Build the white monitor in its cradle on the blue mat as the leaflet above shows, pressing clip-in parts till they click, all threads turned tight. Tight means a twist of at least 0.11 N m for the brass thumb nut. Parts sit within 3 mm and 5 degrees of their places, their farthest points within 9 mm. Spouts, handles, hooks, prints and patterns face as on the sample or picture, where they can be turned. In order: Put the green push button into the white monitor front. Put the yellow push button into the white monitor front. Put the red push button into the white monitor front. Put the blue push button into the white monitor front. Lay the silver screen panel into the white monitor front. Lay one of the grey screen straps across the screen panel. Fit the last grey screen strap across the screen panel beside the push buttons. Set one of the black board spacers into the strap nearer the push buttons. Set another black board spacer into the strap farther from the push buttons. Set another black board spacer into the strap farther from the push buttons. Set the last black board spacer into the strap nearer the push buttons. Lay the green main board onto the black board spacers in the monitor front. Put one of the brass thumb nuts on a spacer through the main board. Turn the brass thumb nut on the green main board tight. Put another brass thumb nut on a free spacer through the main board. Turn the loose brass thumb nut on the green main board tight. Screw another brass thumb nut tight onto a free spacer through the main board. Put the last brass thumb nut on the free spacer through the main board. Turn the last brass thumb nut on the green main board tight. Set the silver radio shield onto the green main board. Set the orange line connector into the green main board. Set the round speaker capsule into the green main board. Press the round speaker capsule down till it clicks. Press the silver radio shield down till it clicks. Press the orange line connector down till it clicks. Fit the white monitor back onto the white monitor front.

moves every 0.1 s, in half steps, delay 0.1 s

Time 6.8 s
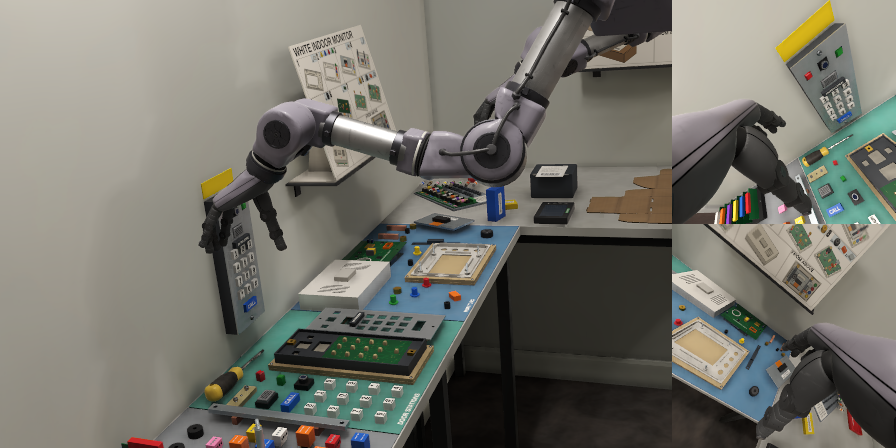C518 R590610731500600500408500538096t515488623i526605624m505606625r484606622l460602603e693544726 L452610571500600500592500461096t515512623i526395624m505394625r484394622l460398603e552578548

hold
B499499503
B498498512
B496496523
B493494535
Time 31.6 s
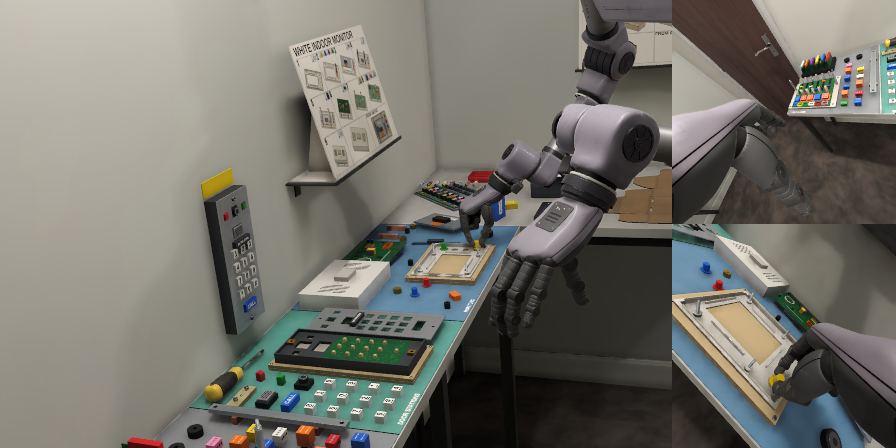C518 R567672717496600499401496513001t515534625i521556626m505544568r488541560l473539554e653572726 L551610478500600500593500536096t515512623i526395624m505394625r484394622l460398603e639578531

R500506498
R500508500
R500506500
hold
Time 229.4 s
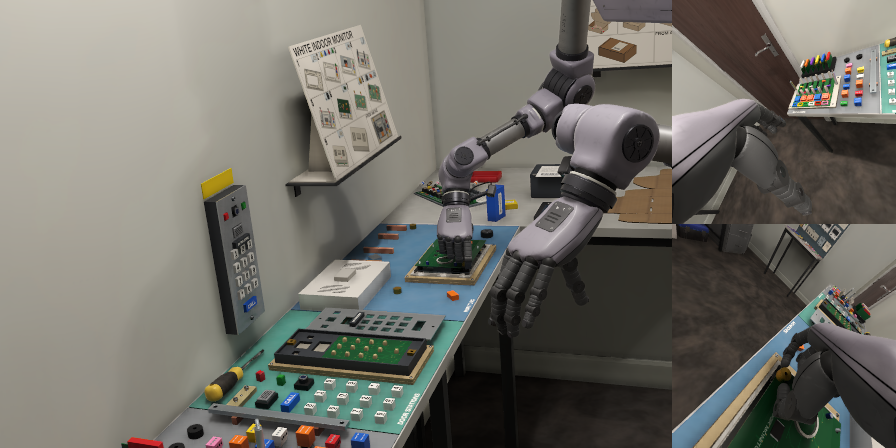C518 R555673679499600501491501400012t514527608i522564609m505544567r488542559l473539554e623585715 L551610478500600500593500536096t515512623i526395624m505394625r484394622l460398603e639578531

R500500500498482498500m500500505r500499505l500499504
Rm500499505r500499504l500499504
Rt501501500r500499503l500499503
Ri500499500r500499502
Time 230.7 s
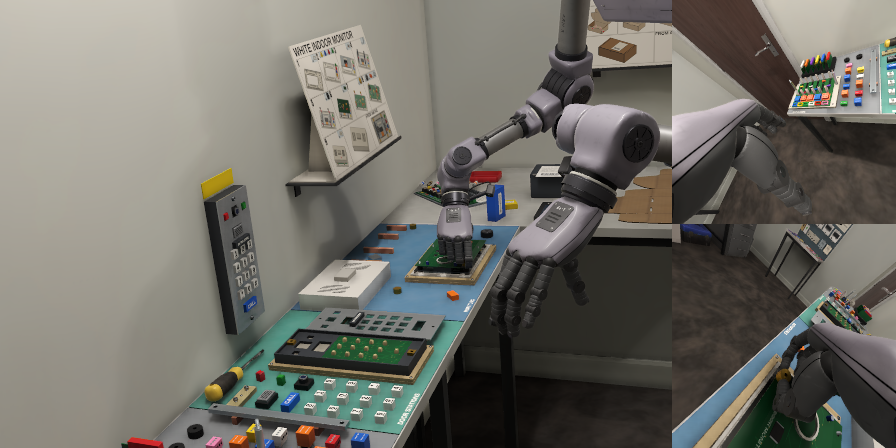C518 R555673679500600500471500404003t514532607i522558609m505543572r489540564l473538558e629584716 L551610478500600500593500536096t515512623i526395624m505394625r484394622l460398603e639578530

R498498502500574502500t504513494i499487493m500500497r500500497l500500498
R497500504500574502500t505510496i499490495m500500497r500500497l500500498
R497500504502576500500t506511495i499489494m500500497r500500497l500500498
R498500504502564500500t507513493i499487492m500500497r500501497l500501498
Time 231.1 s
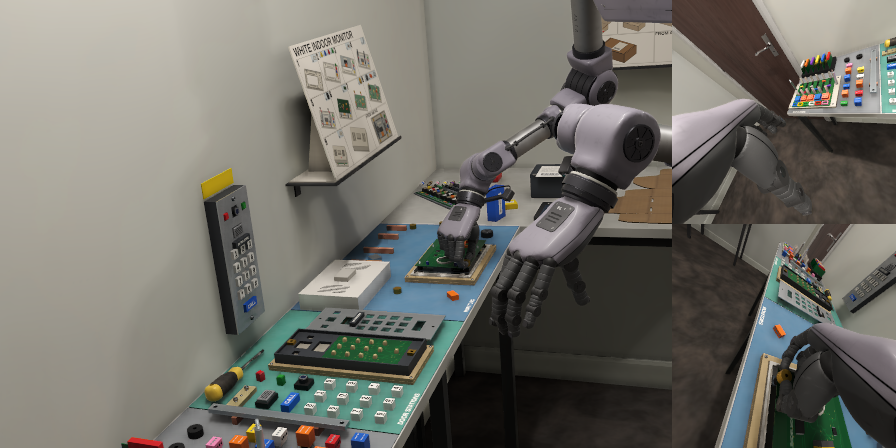C518 R555673679500600499425500434003t512533608i522558610m505543568r489540560l473538555e642585709 L551610477500600500593500536096t515512623i526395624m505394625r484394622l460398603e639578530

R500500502500552500500t507515492i499485490m500500497r500501497l500501498
R500500502500532500500t508517491i499484489m500500497l500501498
Rr500501498l500501498
Rm500501498
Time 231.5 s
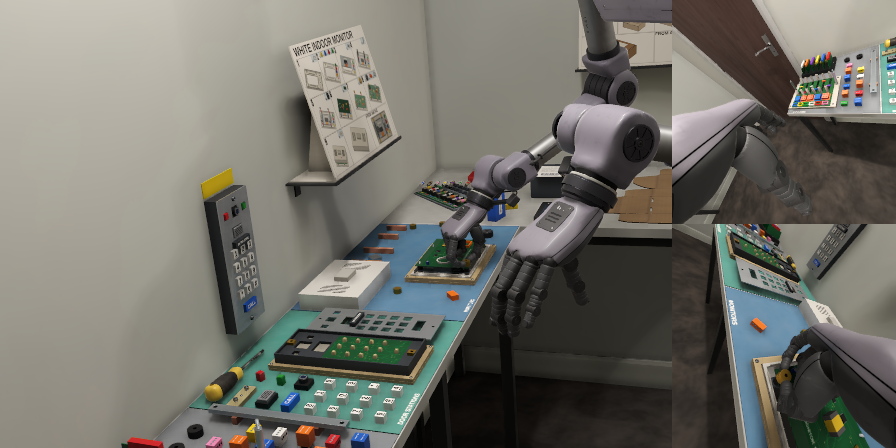C518 R555673680500600499408500460003t511533608i522558610m505544565r488541557l473539552e646586703 L551610478500600500593500536096t515512623i526395624m505394625r484394622l460398603e639578530

Rr500502499l500501499
R498500502502502500500
R498500502502514500500
R498500502500530500500
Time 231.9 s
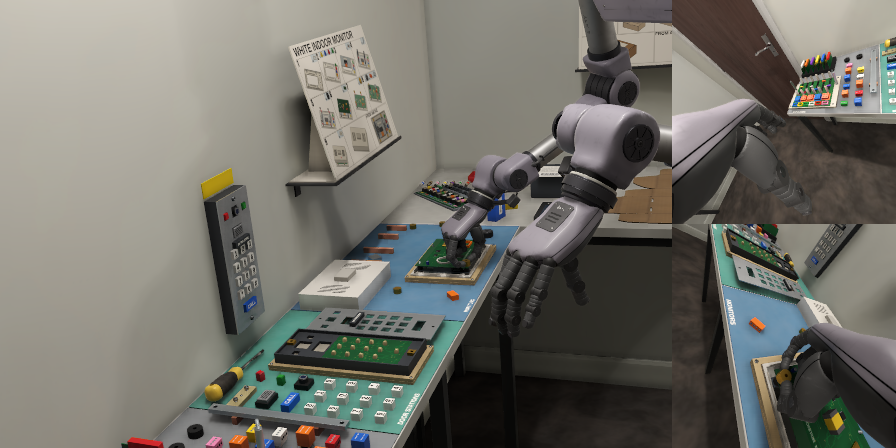C518 R555673680500600500407500463003t511533608i522558610m505545563r488543556l472540551e647586702 L551610478500600500593500536096t515512623i526395624m505394625r484394622l460398603e639578530

R500500502500536500500
R500500502500530500500
R498500502500518500500t511517491i499483489
hold
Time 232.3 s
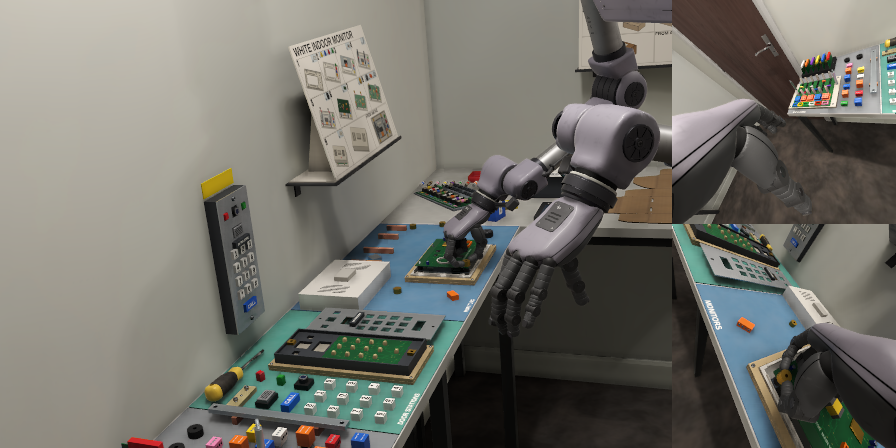C518 R555673679500600499402500483003t510533608i522558610m505545563r488543556l472540551e649587698 L551610478500600500593500536096t515512623i526395624m505394625r484394622l460398603e639578530

hold
Rt509515492i499486491
R500502504502494500500t504507497i499494496
R498502504502476500500t500499500i500501500
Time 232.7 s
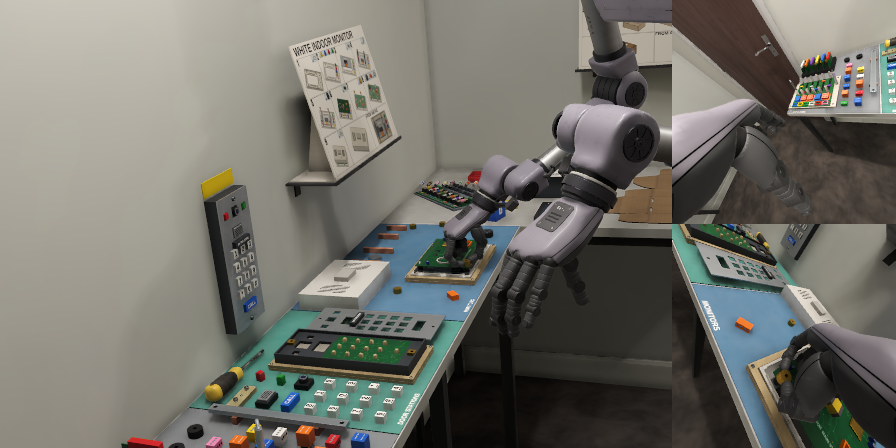C518 R555673680500600500402500481003t510533608i522558610m505545563r488543556l472540551e649587698 L551610478500600500593500536096t515512623i526395624m505394625r484394622l460398603e639578530

R498502502500456500500
R500500502500438500500t500499500
R500500500500424500500t500499500i500501500
R500500498500410498500t500497500i500503500
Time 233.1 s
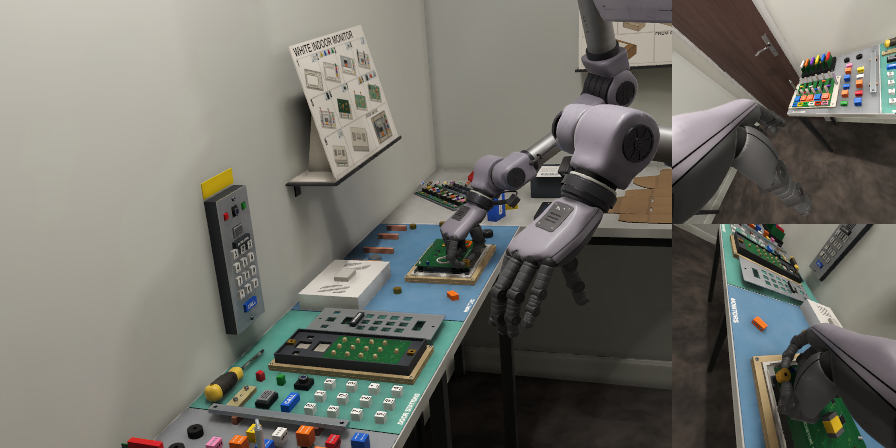C518 R555673680499600501417500444005t510532608i522559610m505545563r488543556l472540551e643585707 L551610478500600500593500536096t515512623i526395624m505394625r484394622l460398603e639578530

R500498496498398498500t501495500i501506500m500499502r500499502l500499502
R502498496496402500500t503495500i500507500m500499506r500498506l500499504
R502498496496418500500t504498500r500497506l501498505
R502498496498444498500t504500501i500501500m500500506r500498506l500499505
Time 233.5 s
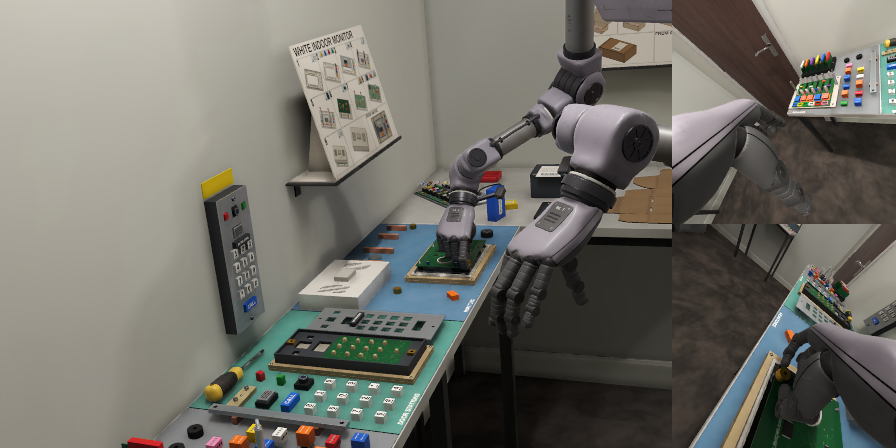C518 R555673680499600501470500405013t513527608i523566609m505543568r489541561l473539555e628585716 L551610478500600500593500536096t515512623i526395624m505394625r484394622l460398603e639578530

R500496498498474498500i500499500m500500505r500499505l500499504
R500498500i500498500m500500504
Rt501501500m500500503l500500502
Rr500500501l500500501
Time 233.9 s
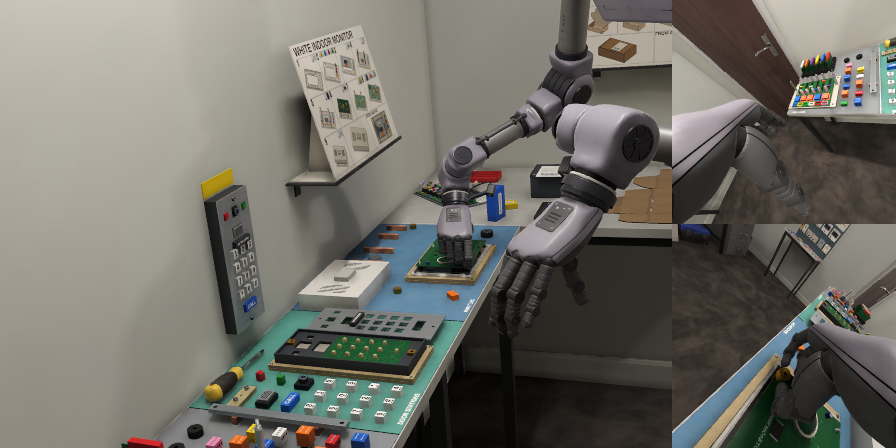C518 R555673679500600500481500402011t515528609i523565609m505543574r489540565l473538559e625585716 L551610478500600500593500536096t515512623i526395624m505394625r484394622l460398603e639578531

Rt501503500i500497500
Rt500504500i500495500
R500500500500502500500t500504500
R500500500500504500500t500503500i500495500
R500500500500510500500i500495500
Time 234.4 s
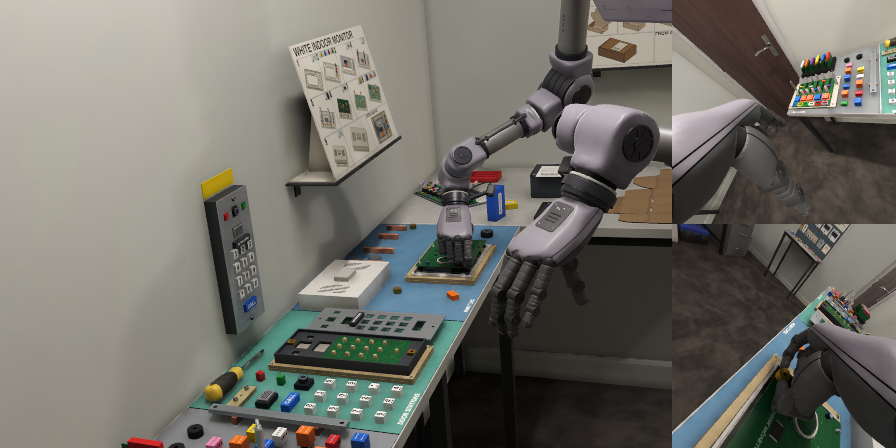C518 R555673679500600500480500402005t516531609i522560610m505543574r489540566l473538559e626585716 L551610478500600500593500536096t515512623i526395624m505394625r484394622l460398603e639578530

R500500500500522500500t500501498i500497498
R500500500500540500500t501508495i499492494m500500497r500501498l500500498
R500500502500558500500t502515492i499487491r500500497
R500500502500566500500t503516492i499485491m500500497r500500497l500500497
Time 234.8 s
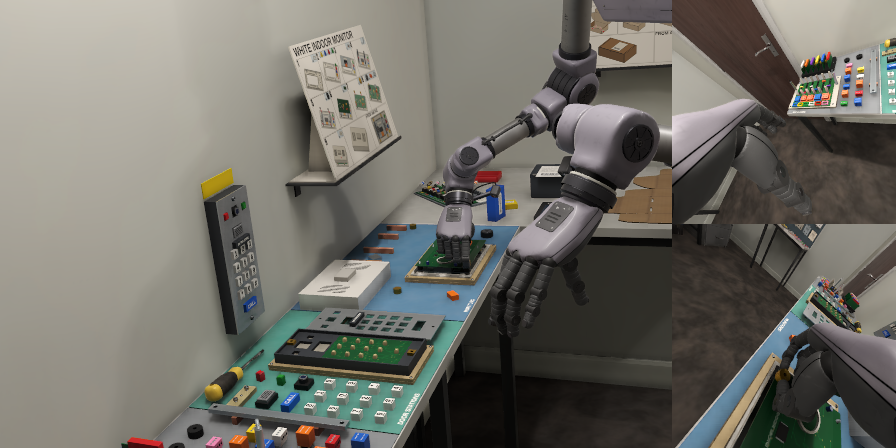C518 R555673679500600500460500409004t514532608i522558609m505543573r489540565l473538558e632584716 L551610478500600500593500536096t515512623i526395624m505394625r484394622l460398603e639578530

R500500502500570500500t505518491i499483490m500500497r500500497
R498500502502570500500t506518492m500500497r500500497l500500498
R500500502502570500500m500500497r500500497l500500498
R502500502502564502500t508517491m500500497r500500497l500500498
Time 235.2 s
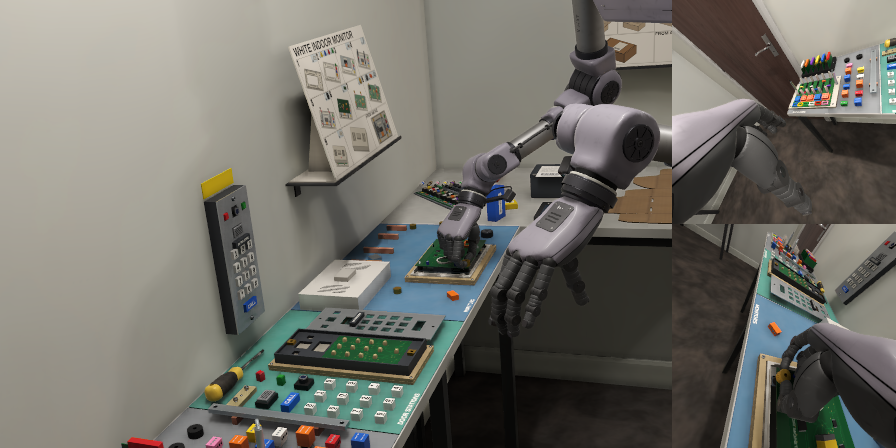C518 R555673680501600500420500440002t511533608i522558609m505543569r489540561l473538556e643585707 L551610478500600500593500536096t515512623i526395624m505394625r484394622l460398603e639578530

R502500500500552502500
R502502500500536500500t509517491m500500497r500501497l500501498
R500502500502518500500
hold
